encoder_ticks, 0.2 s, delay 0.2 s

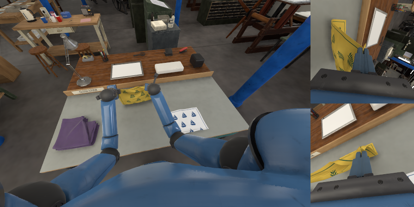R joints -17 19 101 -13 -72 -150, 680 -89 1154, 76 0 -65, -17 -97 -20, 2. L joints -6 17 107 -5 -75 -85, 674 169 1169, 76 0 -64, 64 0 76, 3. Torso joints 836. Base. Head -11 55. Camera 102 -14 1751, 56 -11 -82, -20 -98 0
1860,2268,3197,1896,1226,343,2,1977,2242,3269,1995,1199,1084,3,836,0,0,2048,1919,2675

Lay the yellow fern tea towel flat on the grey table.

1847,2215,3232,1886,1230,356,0,1971,2185,3307,1988,1202,1090,6,836,0,0,2048,1919,2675
